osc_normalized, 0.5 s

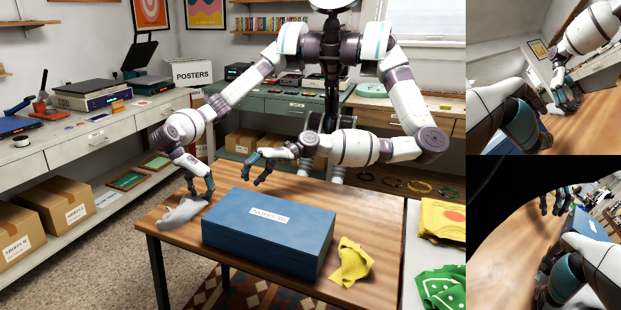R 795 -302 820, -1 0 -100, -7 100 0, 32, tips 21 32 153, 30 84 154, 6 85 154. L 712 -123 885, 51 -38 -77, -61 48 -64, 40, tips 21 -28 153, 30 -88 155, 6 -88 154. Base. Camera 1655 294 1456, -80 -42 -42, -45 89 -2

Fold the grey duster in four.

[0.000, 0.001, 0.006, 0.000, 0.000, 0.000, 0.63, -0.001, 0.027, -0.001, 0.000, -0.039, 0.000, 0.000, -0.035, 0.000, 0.000, 0.000, 0.000, 0.000, 0.000, 0.000, 0.32, 0.000, 0.000, 0.000, 0.000, 0.000, 0.000, 0.000, 0.000, 0.000, 0.000, 0.000, 0.000]
